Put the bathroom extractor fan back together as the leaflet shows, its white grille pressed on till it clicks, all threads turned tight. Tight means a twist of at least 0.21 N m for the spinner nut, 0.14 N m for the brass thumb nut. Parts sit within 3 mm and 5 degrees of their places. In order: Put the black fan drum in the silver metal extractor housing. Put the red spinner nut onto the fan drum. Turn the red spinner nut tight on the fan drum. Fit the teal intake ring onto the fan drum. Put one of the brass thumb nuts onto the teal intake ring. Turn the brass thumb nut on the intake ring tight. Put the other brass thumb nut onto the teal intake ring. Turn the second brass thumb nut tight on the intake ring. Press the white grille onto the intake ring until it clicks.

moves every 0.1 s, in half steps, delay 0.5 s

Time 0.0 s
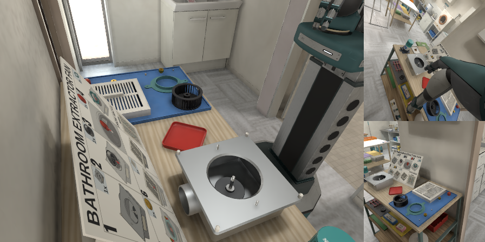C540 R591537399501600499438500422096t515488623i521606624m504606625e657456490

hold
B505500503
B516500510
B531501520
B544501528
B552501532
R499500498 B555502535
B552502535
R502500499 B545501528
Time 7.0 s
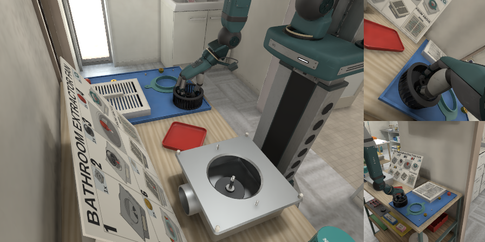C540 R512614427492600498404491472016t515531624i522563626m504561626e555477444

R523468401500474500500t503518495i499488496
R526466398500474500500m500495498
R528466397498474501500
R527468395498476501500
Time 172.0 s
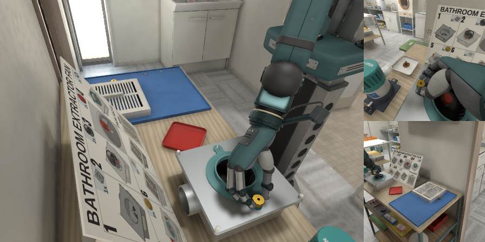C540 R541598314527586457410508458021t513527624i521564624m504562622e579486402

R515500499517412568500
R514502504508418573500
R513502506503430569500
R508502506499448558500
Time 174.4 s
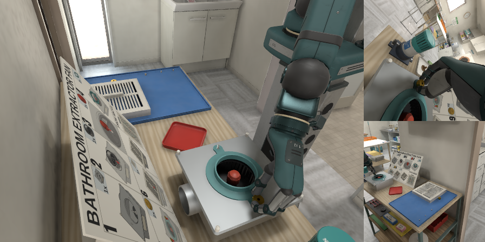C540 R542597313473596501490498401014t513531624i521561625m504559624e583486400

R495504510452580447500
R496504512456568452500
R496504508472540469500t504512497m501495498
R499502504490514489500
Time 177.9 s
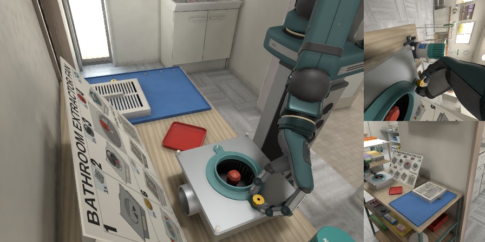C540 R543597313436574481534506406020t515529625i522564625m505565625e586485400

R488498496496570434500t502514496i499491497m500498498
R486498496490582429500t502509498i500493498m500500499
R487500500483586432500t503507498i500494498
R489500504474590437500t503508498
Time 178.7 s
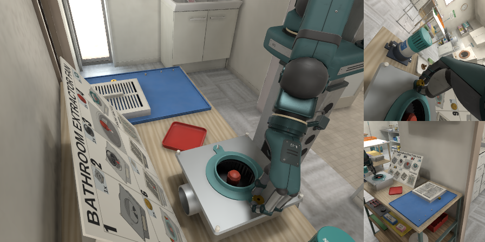C540 R542598313480598502481498402014t513532624i521561625m504560624e583486400

R496504512454568452500m500498499
R498502507471540472500
hold
R500500500499502498500
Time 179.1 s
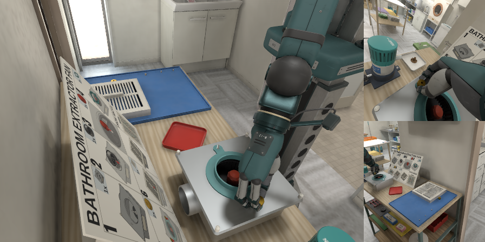C540 R542598314521595477422502437014t513532624i521562625m504560624e580486401

hold
Rt504510497i500495498m500496499
R502500499503498501500t502504499i500498499m500499499
R501500497506492506500t500499500i500501500m500501500
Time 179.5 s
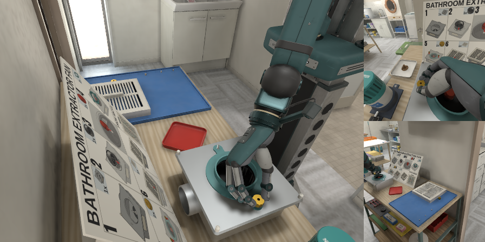C540 R541598314528573438404517477016t513531624i521560625m504563625e579486402

R501498496516478516500t500497500i500503500m500504500
R502496493529460528500t500495500i500505500m500506501
R503496490538440542500m500504500
R504496488543424551500t501498500i500503500m500501500
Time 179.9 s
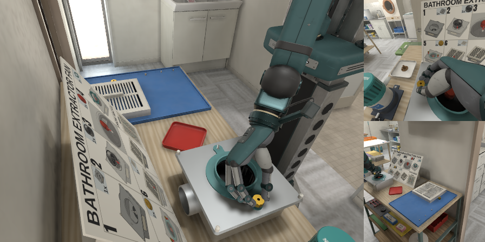C540 R541598314528573438404518477016t513530625i521560625m504562624e579486402

R507496489542414555500t502500500
R509496490539410558500i500502501m500500501
R513498494532410561500
R514500497524410564500t501501500
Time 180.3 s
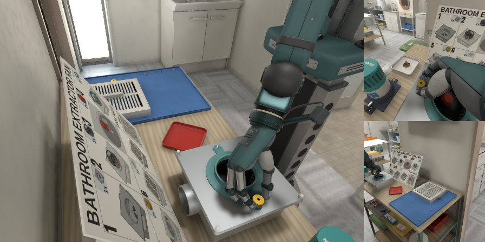C540 R541598314527586457410507458024t513526625i522564625m504567625e580486402

R513500500515412569500
R514502504510418573500
R512502504503432569500
R510504505499448558500
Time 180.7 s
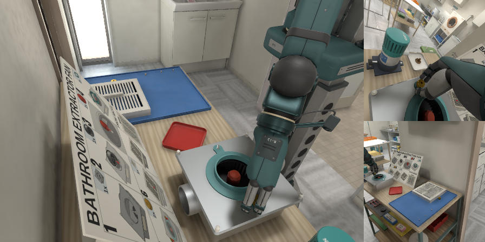C540 R542598313500600497454497411027t514525625i522567626m504567625e581487400

R506504504499472534500
hold
hold
R500498500500500500500
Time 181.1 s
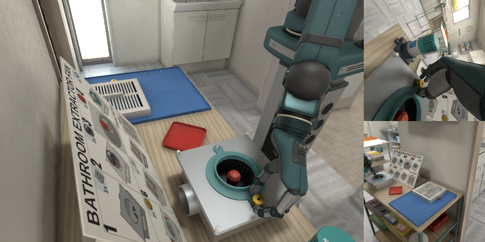C540 R542597313450586492517501401026t515526625i522568626m504567625e584485400

hold
R500500500t500506500i500493500m500495500
hold
R498500501501502497500t500505500i500492499m500495500
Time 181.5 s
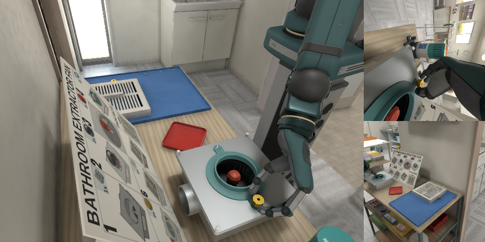C540 R543597313436574481534505406026t515526625i522568626m504567625e586485400

R500500500501504496500t500500499i499497500m500495500
R499500498501506491500t501506498i499494498m500499499
R497498499502514482500t501511497i499492497m500499499
R495498498502528470500t502515496i500490496m500499498
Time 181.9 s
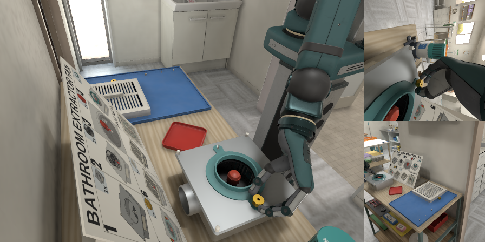C540 R543597313436574481534506406021t515529625i522564626m504565626e586485400

R490496495499548449500m500498499
R488496496497568436500
R486498496488582430500
R487500500483588432500
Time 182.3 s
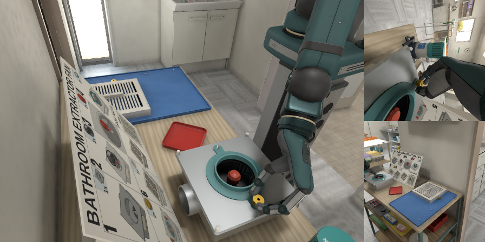C540 R543597313439578484531505405016t515529624i521561626m504560625e585485400

R489500504474590437500
R487500506466590440500
R489502510461590442500
R491504511455588444500
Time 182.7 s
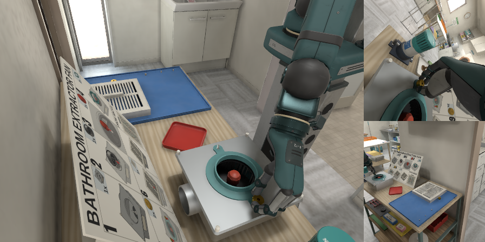C540 R542598313473596501490498401014t514531624i522561625m504560624e584486400

R494504513452580447500
R496502512456568454500t503510498i498492498
R499502509473540471500t504511497m500497499
R499500504490514489500t504513496m500495498
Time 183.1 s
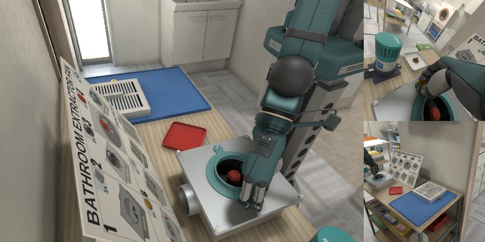C540 R542598313517597482428500431013t514532624i522560625m504560624e581486401

Rt504514496
R501500502
Rt503511497i500495498m500496499
R501500502503496503500t501504499i500498499m500499499
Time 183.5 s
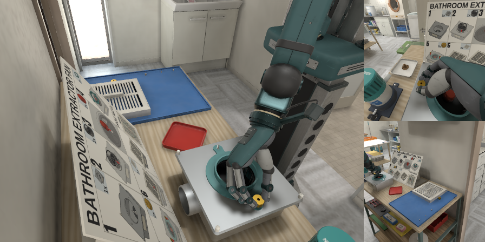C540 R541598314528575440404516475016t514530624i521560625m504562625e579486402

R502500499509490507500t500499500i500501500m500501500
R501498497519476517500t500497500i500503500m500504500
R502496495529460528500t500495500i500505500m500506501
R503496490540440541500
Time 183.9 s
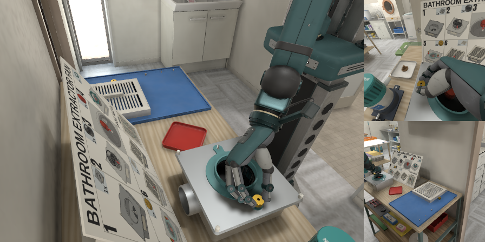C540 R541598314528572437404518478016t515530625i521560626m504562625e579486402

R504496488545422550500t500498500i500505500m500501500
R506496487543414557500t500501500
R509496490537410559500i500502500
R513498494532410561500m500500501
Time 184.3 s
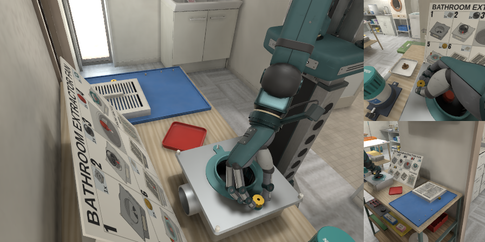C540 R541598314528581448406511467021t515527625i521562626m504564624e579486402

R516500497524410564500
R515502499517414568500m500501500
R514502504510418571500
R512502504503430569500
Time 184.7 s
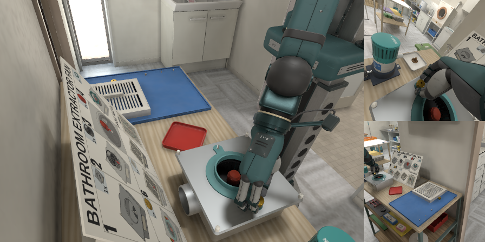C540 R541598313509599490439498421027t515525625i521568625m504567625e580486401

R508502506499448558500
R506502504499472534500
hold
hold
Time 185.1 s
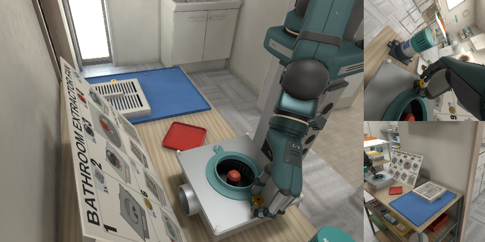C540 R542598313462592498503499400027t515526625i521568625m504567625e583486400

R498500501500500500500
hold
Rt500506500i500495500m500496500
hold
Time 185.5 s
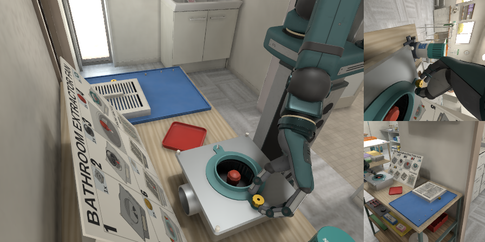C540 R543597313436574481534506406027t515526625i521568625m504568625e586485400

R500500500499502498500t500506500i500494500m500495500
R500500500501504496500t500501500i500494500m500495500
R499500498501506491500i500499499m500495500
R497500497502516480500t501505499i500497499m500501500
R495500498502528468500t501511497i500495498m500500499
R490498497499548449500t502515496i500492498m500499499
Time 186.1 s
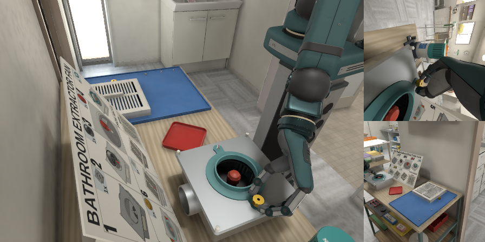C540 R543597313436574481534506406020t515529625i521564626m504565625e586485400

R488498496497568436500t502515495i499490497m500497499
R488498496491580431500t503514496
R487500498483586432500
R488500502474590437500t505513496
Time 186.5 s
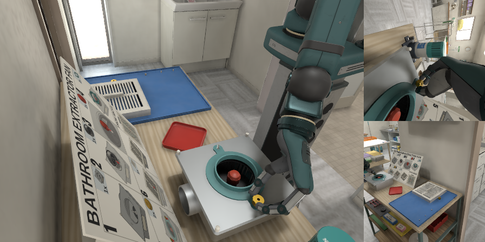C540 R543597313441579486528504404017t514529625i521562625m504560625e585485400

R489500506466592440500
R491502510461590442500
R493504511455586444500
R495504510452580447500
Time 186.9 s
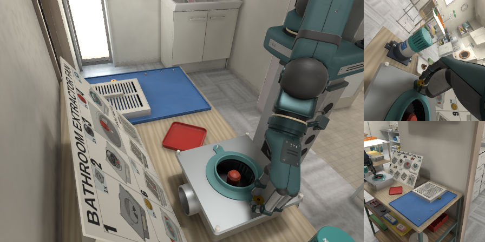C540 R542598313479598502482498402013t512532624i521562625m504560624e583486400

R495504510454568452500t506513497
R498502507471540472500
R501502502490514491500
R500502500497502499500t507515496i500493498
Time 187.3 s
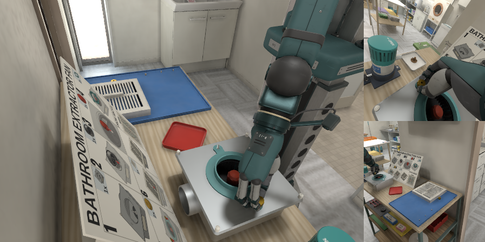C540 R542598314521595477422502437013t512533624i521562625m504559624e580486401

hold
R502500499
Rt505512497i499495498m500497499
R501500497503498501500t502504499i500498499m500499499
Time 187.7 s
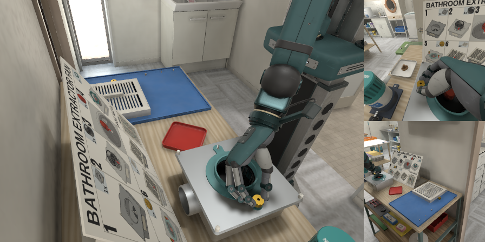C540 R541598314528574439404517477015t512531625i521560625m504562625e579486402

R501500497508492506500t500499500i500501500m500501500
R502498495518478515500t500497500i500503500m500503500
R502498493528462526500t500495500i500505500m500506501
R502496489538440542500t501495500i500506500
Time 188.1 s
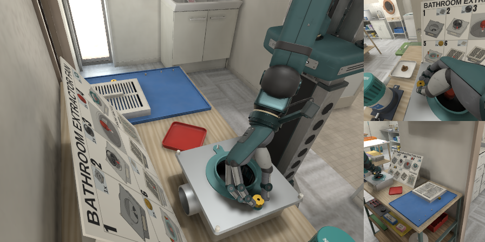C540 R541598314528573437404517477015t513530625i521560625m504562625e579486402

R504496488544422553500t502498500m500503501
R507496489542414555500i500502500
R509496490537412557500
R513498494530410562500t501501500
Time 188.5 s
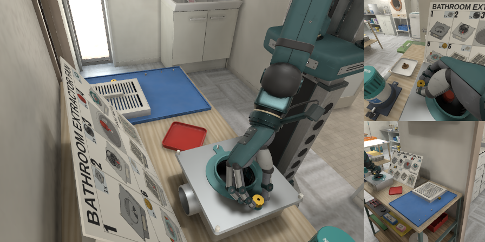C540 R541598314528581449406512467020t513528625i521563625m505564624e579486402

R514500497524410564500
R513500500517412568500
R514502504510416573500
R512502504503430569500
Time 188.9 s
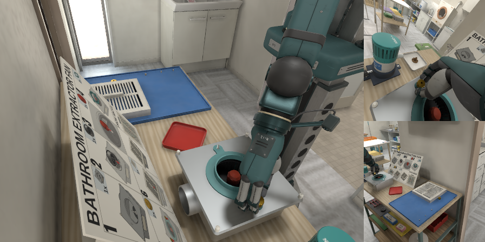C540 R541598313510599490439498421027t514525625i521568625m504568625e580486401

R508504506499448558500
R506504504498472532500
R501502502499492511500
hold
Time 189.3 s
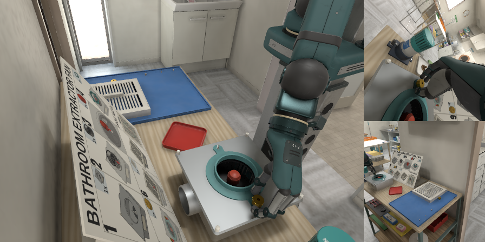C540 R542598313462592498503499400027t515526625i521568625m504568625e583486400

R500500500500500500500
Rt500506500i500495500m500495500
hold
R498498501499502498500t500506500i500495500m500495500
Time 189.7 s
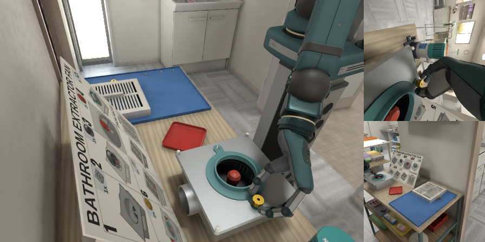C540 R543597313436574481534506406027t515526625i521568625m505568625e586485399

R498498501501504496500t500501499i500495500m500495500
R499498498501506491500t500504499i500498500m500499500
R497500497502516480500t501509497i499496498m500499499
R495498498502528468500t501515496i499493497m500498498
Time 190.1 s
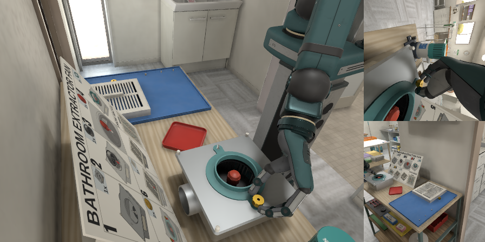C540 R543598313436574481534506406021t515528625i521565625m505565626e586485399

R492496496499548449500t502515495i499492497
R489496493497568436500t502514496
R488498496491580431500
R487498498483586432500t504513497
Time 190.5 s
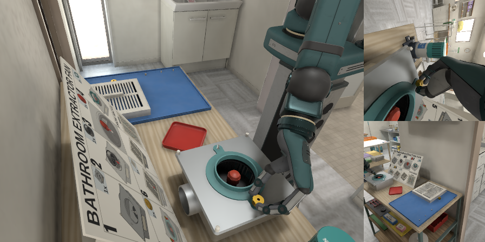C540 R543597313439578484531504405017t515529625i521562626m505561625e585485400

R488500502474590437500
R489502506466592440500
R490502508461592442500
R493504511455588444500
